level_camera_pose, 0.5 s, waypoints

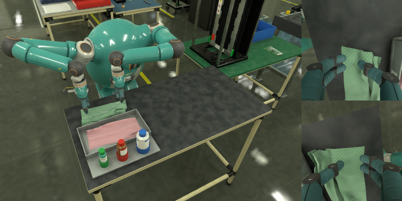R -323 761 817, 0 100 -1, -29 1 96, 34, tips 0 -26 145, 12 25 146, -12 25 146. L -153 754 889, 1 100 -3, 32 -3 -95, 24, tips 0 22 144, 12 -20 145, -12 -20 146. Base. Camera 798, 1 66 76, 100 -1 0
R419690454500600499471501596034t500500500i500500500m500500500 L462688472501600497532497405024t500500500i500500500m500500500 B500500500

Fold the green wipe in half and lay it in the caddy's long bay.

R420690455501600499469501595034t500501500 L462690473500600498533498406030t500503501i500497501m500497501
